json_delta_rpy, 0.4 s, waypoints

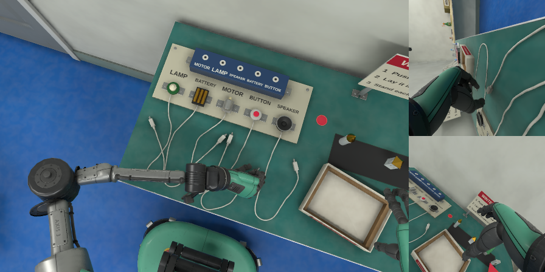R 437 -313 295, 34 6 -94, 93 16 34, 96, tips 15 -12 123, 21 106 124, 4 106 125, -13 107 122, -28 104 102. L 475 -56 43, 65 -29 -70, 42 91 1, 14, tips 15 -26 125, 16 -67 125, 6 -44 74, -10 -40 66, -22 -39 60. Base. Camera 366 48 994, 17 7 -98, 31 -95 -1

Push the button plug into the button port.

{"right": {"position": {"x": -0.2, "y": 0.0, "z": 0.1}, "index": {"index_x": 0.0, "index_y": -0.1, "index_z": 0.0}, "ring": {"ring_x": 0.0, "ring_y": -0.1, "ring_z": 0.0}}, "left": {"position": {"x": -0.5, "y": -0.7, "z": -5.1}, "rotation": {"roll": 0.1, "pitch": 0.0, "yaw": -0.1}, "thumb": {"thumb_x": -0.1, "thumb_y": -0.1, "thumb_z": 0.0}, "index": {"index_x": -0.2, "index_y": -0.4, "index_z": 0.0}, "middle": {"middle_x": -0.1, "middle_y": -0.3, "middle_z": -0.3}, "ring": {"ring_x": -0.1, "ring_y": -0.1, "ring_z": 0.4}, "little": {"little_x": 0.4, "little_y": 0.7, "little_z": 0.0}}, "base": {"forward": 0.0, "left": -0.1, "turn_left": 0.0}}
